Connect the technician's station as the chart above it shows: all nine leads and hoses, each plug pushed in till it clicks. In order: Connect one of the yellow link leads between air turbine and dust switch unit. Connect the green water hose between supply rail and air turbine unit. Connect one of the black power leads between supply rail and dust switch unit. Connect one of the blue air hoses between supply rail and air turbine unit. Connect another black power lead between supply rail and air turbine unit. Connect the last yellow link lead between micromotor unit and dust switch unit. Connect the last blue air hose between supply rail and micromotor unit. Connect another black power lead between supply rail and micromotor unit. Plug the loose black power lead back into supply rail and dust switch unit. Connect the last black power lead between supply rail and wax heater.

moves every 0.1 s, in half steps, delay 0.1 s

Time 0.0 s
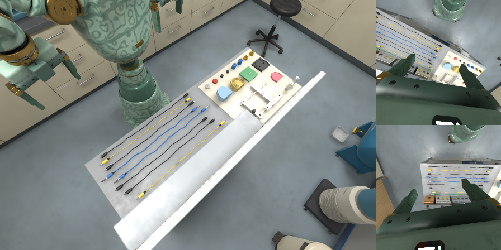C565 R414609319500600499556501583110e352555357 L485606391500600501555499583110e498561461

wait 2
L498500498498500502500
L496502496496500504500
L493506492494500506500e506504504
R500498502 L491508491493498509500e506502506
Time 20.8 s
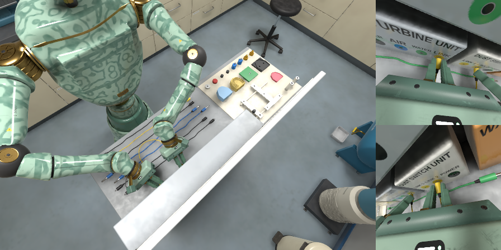C565 R478705266571563469433546441013e383627275 L501705286538570439425485435013e509633375

L511500487
R502498496 L504498498
R496498504 L496498504
R494498504
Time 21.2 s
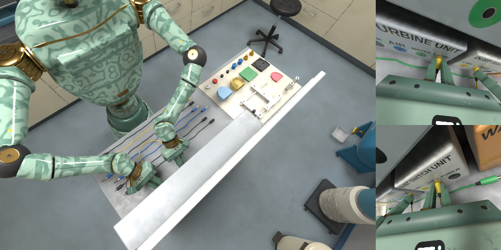C565 R478705265571562468433546441013e382627274 L501705286539569439425485435013e509633376

L496498504
R496498504
hold
R496498504500500500512 L496498504500500500512
hold
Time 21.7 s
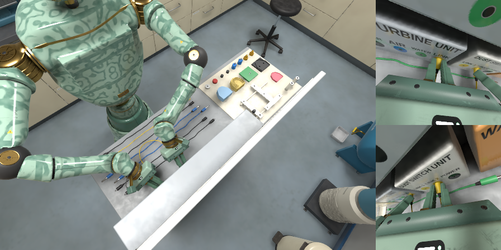C565 R478705265572562467434546441013e382628274 L501705286539569439425485435013e509633376

hold
hold
hold
R492494503 L496492506
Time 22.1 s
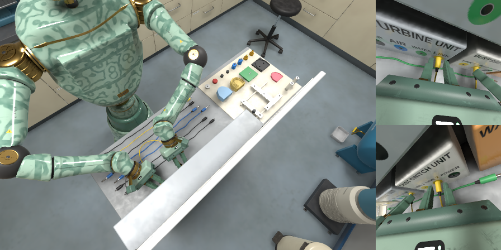C565 R477705266572562467434546441025e382628274 L501705286539569439425485435025e509633376

R482484507 L491484515e506482502
R467474516 L484472529500498498500
R456468523500504502500 L479464544502496500500
R452464528498512504500e466484495 L484462561502488500500
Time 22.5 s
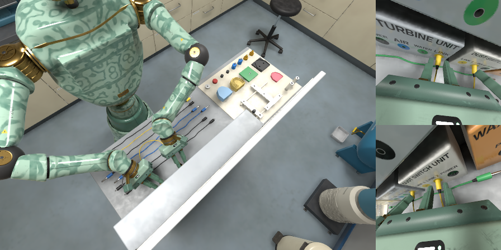C565 R473702268571562467433546441025e376624273 L499701290540569439426485435025e512628378

R454466529497520508500e474488496 L493466573504480500500
R458470527497528512500e500488500 L510474579506472502500
R465476519497534514500 L522480577506466502500
R475484510497536514500 L533486570506462502500
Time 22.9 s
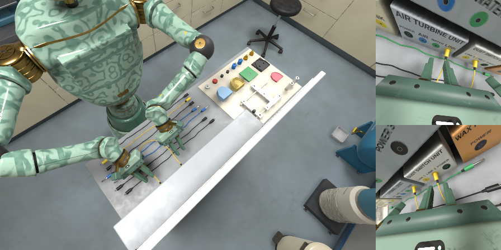C565 R464695274561566456422540452025e375621273 L498695305548571448437486424025e516624382

R480490503497538516535 L541492561508462501535
R486494497499538516500 L546496555508462501500
R491498493501538516500 L550498550508460503500
R493498490501538516500 L554496548506460504500
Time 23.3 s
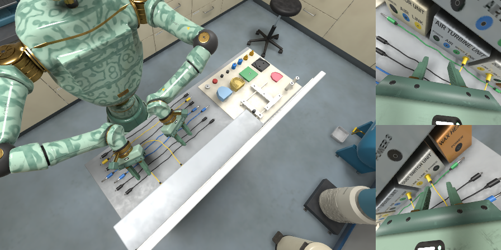C565 R460693274540571442409531474060e384620275 L507693318558574465459489409060e519621385

R493498488501538516500 L554496548506462504500
R493496488503538516500 L554496548506462504500
R493498490505538516500e552482520 L552496546506462504500
R493502490505538516500 L551502544506462504500
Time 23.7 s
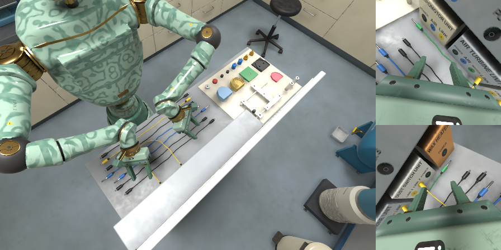C565 R458693272516575436402521501060e395618278 L518693327562577485486492401060e521619389

R495510488507538514500 L553510542506462506500
R497522486507536514500 L557524538504464506500
R501534482509536513500 L559534532504464506500
R505544480509536513500 L560546526504464506500
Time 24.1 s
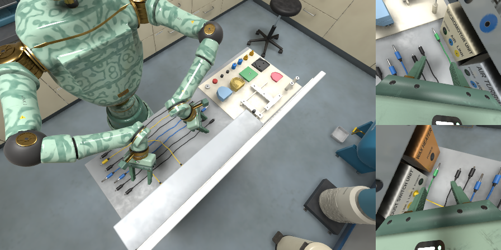C565 R457697269491579439404510528060e404620283 L530696335561579505512496401060e523621391

R508548479509532511500 L558548520504468506500
R507540483507522508500 L545540513504476504500
R503526490504514504500 L527524508502486502500
R500510494 L510510503500494500500
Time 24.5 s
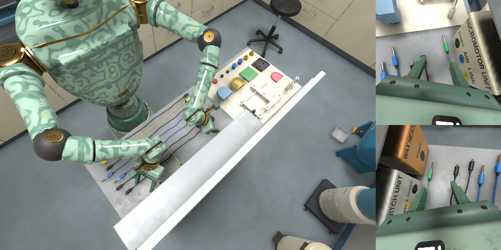C565 R459706265473581448412501547060e411627287 L541705339555581520533500406060e522627390

hold
R500498500
hold
R500500498498500500500 L502500502500500498500
R493506482490500505500 L518506505503498490500
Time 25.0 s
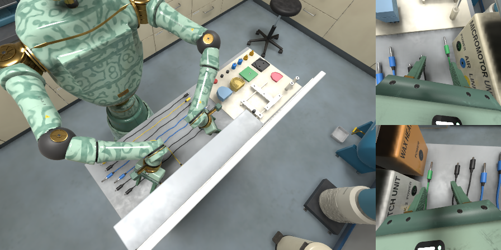C565 R459706264472581449412501548060e411628288 L542706339555581520535500406060e522628390

R485514465481500509500 L537514509505498482500
R483522455477500512500 L545522513507496479500
R483524457479500512500 L545524513507496479500
R486522473486500507500 L529522510
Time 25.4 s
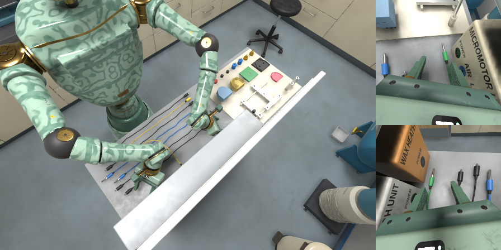C565 R456710257467572439413501548060e413633290 L549710341563573525537500407060e520632388

R491520487 L513520507500500494500
R496512496 L502512506
R498504500 L500504502
L500500500500500500500
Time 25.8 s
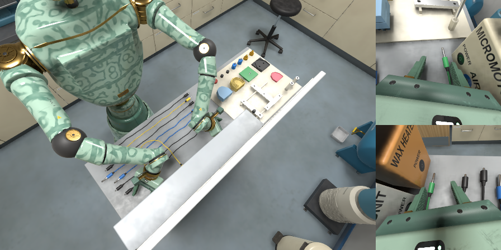C565 R454714254465569436413501548060e414636291 L552713342567570526537499407060e519635388

R500500502500500500460 L500500500500500500460
R500500500500500500460 L500500500500500500460
R500500500500500500476 L500500502500500500470
R498500500
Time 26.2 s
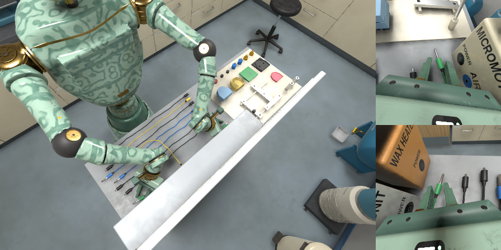C565 R454714254465569436413501548019e414636291 L553714342567570526537499407018e519635388

R498500500500500500497 L498498500500500500497
R498500500500500500491 L498498500
hold
R500500502500500500504
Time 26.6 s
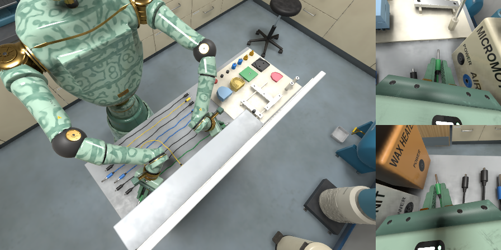C565 R454714254465569436413501548013e414636291 L552714342566570526537499407016e519635388

hold
R498500502 L498500502
R498498502 L498500502500500500503
L498498502
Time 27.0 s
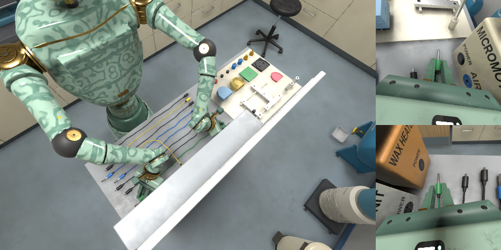C565 R454714254465569436413501548017e414636291 L552714342566570526537499407018e519635388

hold
hold
hold
R500498502 L494498498
R500498504500500498483 L492498497500500500482
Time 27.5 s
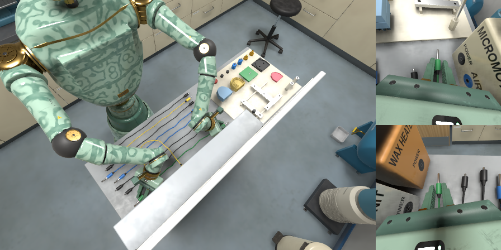C565 R454714254465569436413501548017e414636291 L552714342566570526537499407019e519635388

hold
hold
L498500500
hold
hold
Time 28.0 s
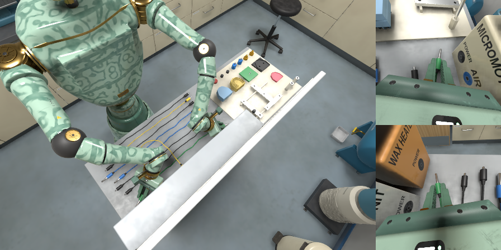C565 R454714255466569436413501548013e413636291 L551713342566570526537499407013e519635387

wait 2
R498492504 L494492502
R495484510 L488484505e504480500
R488468523500502502500 L479468514500498500500
R477456536500504502500 L466458527500496500500
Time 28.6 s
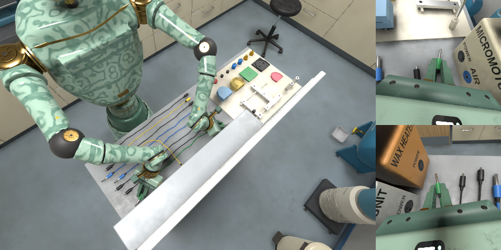C565 R453711257466569436413501549013e413633290 L549710343566570526537499407013e520631388

R460448551500508500500 L453448546500492500500
R445446564500510500500e483430481 L444444560500490500500
R433446571500514502500 L437444571502488500500
R429448575500516504500 L433448575502486500500
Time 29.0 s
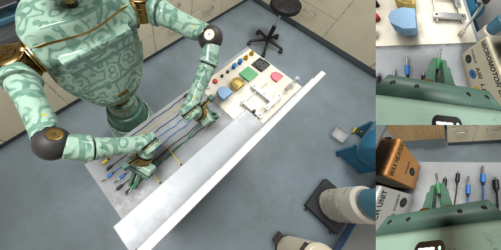C565 R444700269463569438415502553013e409619286 L538700354565571529542498409013e524620393

R426458578502516504500 L432458579502484500500
R422468580502516502500 L428468584502482500500e505464516
R420476584500516502500 L424476586502484500500e503472512
R420480586500516502500 L424480586502484500500e496472500
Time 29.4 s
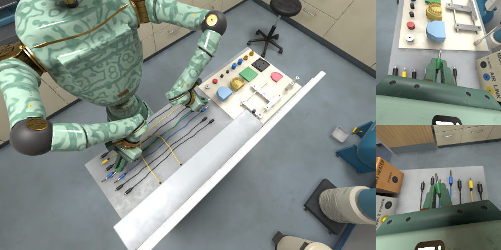C565 R428693286457569443421501561013e408607286 L523693371561571535552498414013e525611397

R422484584500516502500 L426484584502484500500
R430486577500514502500 L429486573502488500500
R458484557498502498500 L447488544500498500500
R488484533496490494500 L465494513498510500500
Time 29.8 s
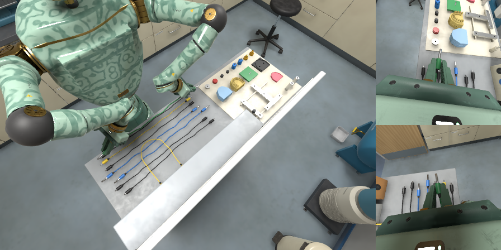C565 R416690301453569445425502566013e412601290 L509690385559570539557498418013e523605394

R521484508493478492500 L486498477496522498500
R542484493491468491500 L498500452494532496500
R553484488493464486500e502494502 L502502440494536496500e495514484
R555484488493462484500e496498500 L501504436492536497500e495524488
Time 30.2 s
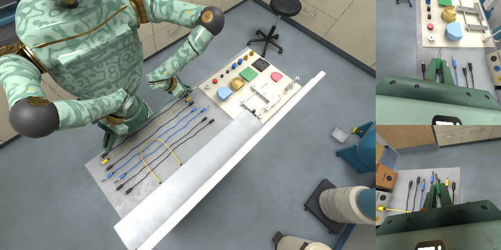C565 R423686301470569434414511550013e414598293 L508690377567570524539494408013e521606390

R557484488493462484500e494498494 L501506436492538497500
R559484490493462486500e493504492 L501506434492538497500
R562484491495462486500e489506489 L497506432492538499500
R564484493497462484500 L495502430492538499500
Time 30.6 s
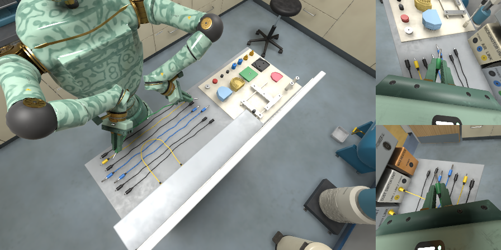C565 R435683299496567426406522525013e412599292 L508691363572569502514489402013e521611389

R566486493499462484500 L493502432492538499500
R568486493499462484500 L493500428492538501500
R570486495499462484500 L491500426492536501500
R570486497501462484500 L491498426492538501500
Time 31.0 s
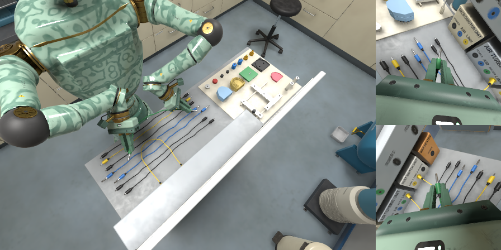C565 R449680297523565428405532499013e407602287 L506691349570569480488484402013e522617390

R572486499503462484500 L488498425492538501500
R574486499503462484500 L488500425492538503500
R574488499503462484500 L486506423492538503500
R574488499505462484500 L486512423492538503500
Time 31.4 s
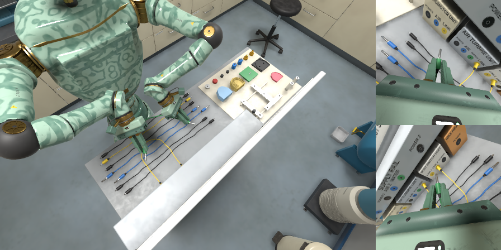C565 R465678296548562438413542475013e400608281 L504692333561568459462479410013e523621391

R574488501507460485500 L486520421492538505500
R574488503507460485500 L486528419494540504500
R575488505509462487500 L484536421494540504500
R573490505509462487500 L486540421494538504500
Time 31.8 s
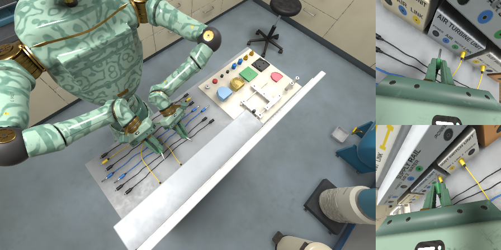C565 R480675296568559456427552456013e395610279 L501697316546567441440475424013e522625390

R566494497507468489500 L495540428496530504500
R555500488507476491500 L505534437496522504500
R541502485 L511524457498514502500
R525506484502494498500 L514514475
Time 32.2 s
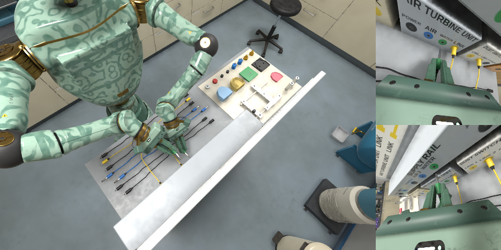C565 R492675294578556471438558446013e394611278 L501704303534566433429472436013e519629387

R511504491 L509504489
R502502496
L500500500
hold
hold
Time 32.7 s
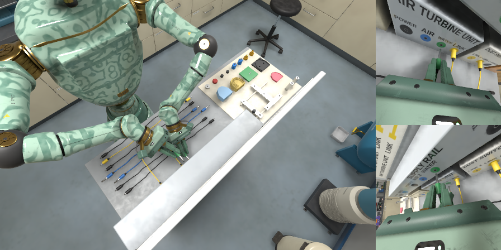C565 R494676293578556472439558446013e394612278 L502705301534566433428472436013e519629387

hold
R506498496504500500500 L506498494500500502500
R511496491506500500500 L511496487
R515496487 L515496485502502502500
R515498485 L515498485
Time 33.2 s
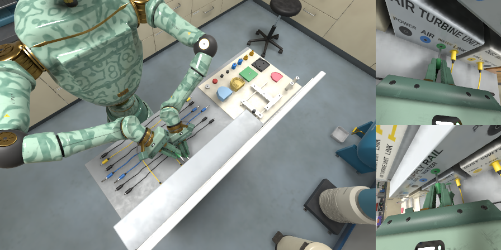C565 R495675291578556474439559447013e395611279 L504705299533567433429471436013e519628386

R509500489 L509498491
hold
hold
hold
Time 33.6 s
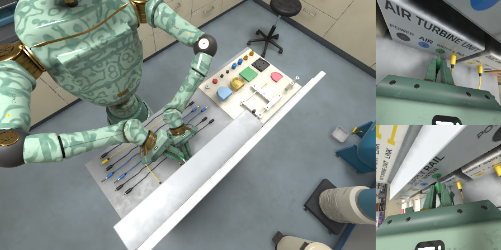C565 R497675289578556474439560447013e395612279 L506705297532567433428471436013e519628386

hold
L500500500
R498500502 L498502500
hold
L498500502
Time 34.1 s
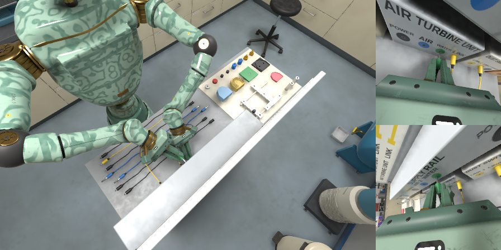C565 R497675290578556474439560447013e395612279 L506705297533567433428471436013e519628386

R500500502
hold
R502500500 L502500500
R509500489 L509500489
R520500478 L520500476
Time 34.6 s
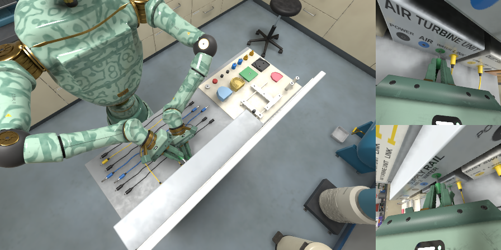C565 R497675289578556473439560447013e396612279 L506705297532567433428471437013e518628386

R528500470 L528500470
R533498461 L533498463
R526498470 L528498472
L524500476
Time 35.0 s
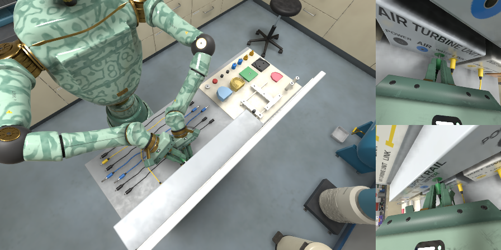C565 R499676287578558476439560448013e398611280 L508705295531569434428471436013e517628384

R511500487 L511500489
R496500504 L494500506
R492498507 L493500509
hold
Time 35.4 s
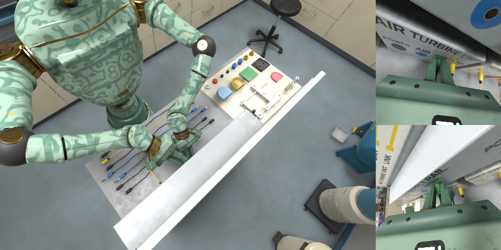C565 R501676285578556474439560447013e397612279 L510705293532567433428471437013e518628384

hold
R496496502 L498496502500500500500 B500500500
hold
hold
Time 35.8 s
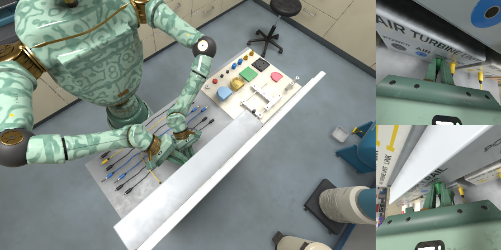C565 R501676285578557474439560447013e397611280 L510705293532567433428471437013e518629384

hold
R498498502 L498498502
hold
hold
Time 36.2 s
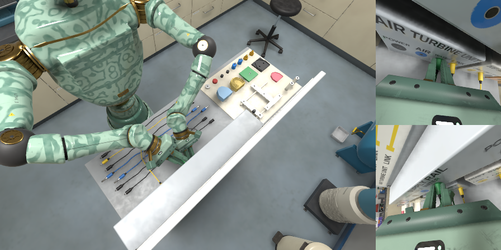C565 R501676285578557474439560447013e397612280 L510705293532567433428471437013e518629384

hold
R498498502500500500512 L498498502500500500512
hold
hold
R492494503 L496494506
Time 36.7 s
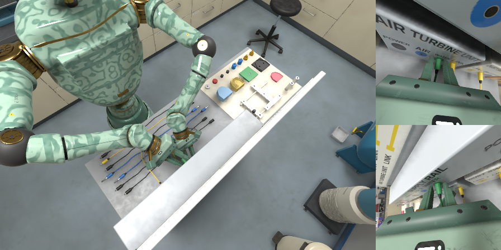C565 R501676285578557474439560447025e397611280 L510705293532567433428471437025e518628384

R482490507 L491488515
R469482512 L484478529502498500500
R455474517500502500500 L479468542
R445476520498508502500 L480464552502492500500
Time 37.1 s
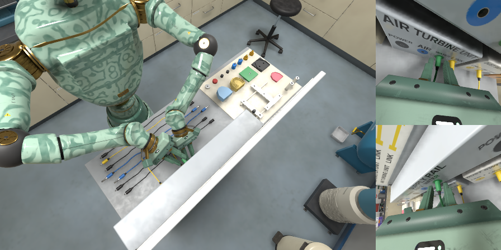C565 R496673287578557474439560447025e392609278 L507702297533567434429472436025e520625387

R439488519496516506500 L484466561502484500500
R436504509495526510500 L493472565504474500500
R436516501495534514500 L503476566506468498500
R437524493497536514500 L511482561508464497500
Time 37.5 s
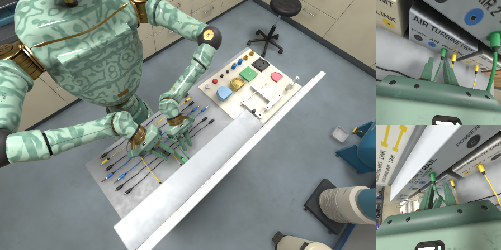C565 R484672290571559462430555455025e390607277 L505695310541569440438473427025e523622391

R441526488497538516500e525492510 L516486557508462499500e495484492
R447528482497538516500e533492516 L520492553508462501500
R450528478497538516500 L524496548508462501500
R454526475499538516500 L527498544508460501500
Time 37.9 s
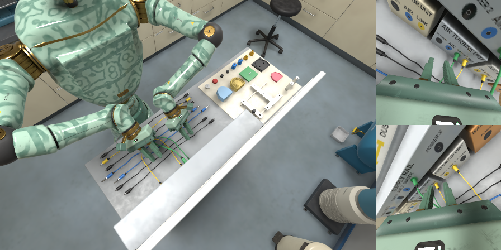C565 R472677287552565445415546475025e395606279 L509693321554572456459477412025e523619391

R456526471501540518500 L529498540508460501500
R458526471501540518500 L531498538508462501500
R460524473503538516500 L529498538508462501500
R460522475505538516500 L527496538508462503500
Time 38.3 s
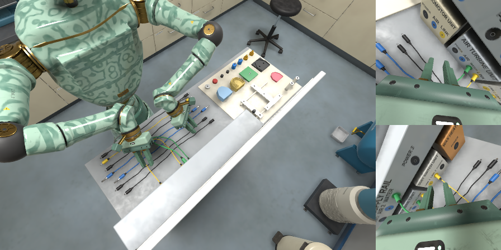C565 R463683282528571435407536499025e399606281 L515693330562574476485482403025e522618390

R460522475505538516500 L525496536506462504500
R462522479505538516500 L523496536506464504500
R464526481507538516500 L521498535506464504500
R467528484509538513500 L518504531506464506500
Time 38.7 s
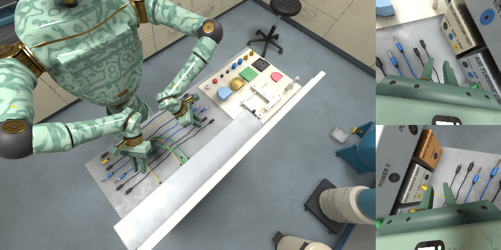C565 R455687277502575434407525526025e403606283 L520693337564577497512486402025e522615390

R471530484509536513500 L516510527506462506500
R477534484509536513500 L516516521506464506500
R481538483511536511500 L517524517507464508500
R485542485513536511500 L519534513507464508500
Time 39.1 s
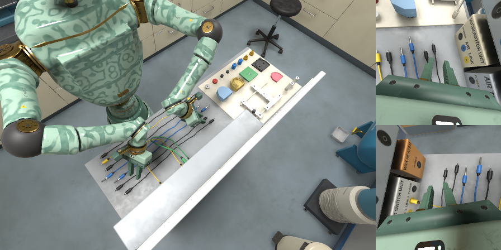C565 R449694273478579442416514552025e407611285 L524695342559579517537492408025e521616388

R489546485513536511500 L519540507507464508500
R493544484513534509500e510558505 L516540503507468508500
R495538486511528507500e504558504 L514536501504474506500
R495526490506518504500 L508524501502482504500
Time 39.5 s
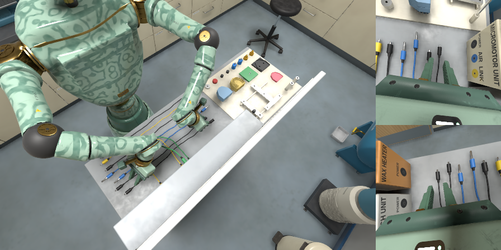C565 R447704270459581458431502572025e410622286 L528704343548581534560499420025e518623384

R498512498502508502500 L502512502
R500502500 L502502502500498500500
hold
hold
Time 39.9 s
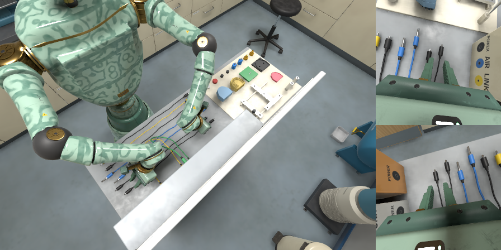C565 R447706269455581462435500576025e410624287 L529706343545581538564500423025e517625383

R496502498 L502500502
R485508487492500507500 L515508511505498492500
R474516474483498515500e507526508 L530516520513498483500
R470522468481498519500e507540510 L536524523515500481500
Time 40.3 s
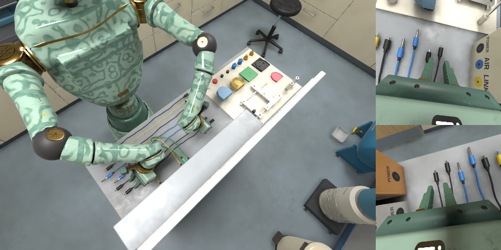C565 R445708267453578460435500576025e411626287 L531707345547579540565500424025e516626382

R472524470485498515500e503540508 L534526522513500485500e492534497
R481522481491498509500e500532506 L521524516507500491500e496536504
R489520491e496528502 L511520511502500496500e501530508
R496512498498500500500e494520500 L504512506
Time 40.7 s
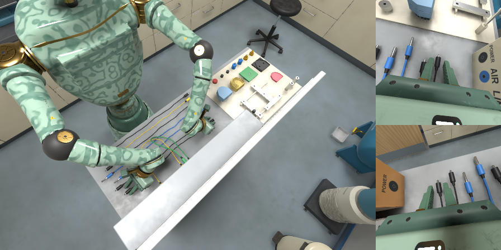C565 R440713262446570452434501575025e411633288 L537713348554571546565500424025e515633382

Re494514498
hold
R498500500
hold
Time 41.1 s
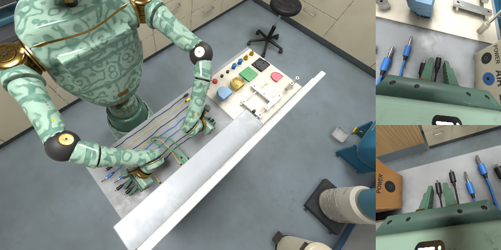C565 R440714262446569452434501575025e410635288 L537714349554571546565499424025e515634383

R500500500500500500475 L498498500500500500475
hold
hold
hold
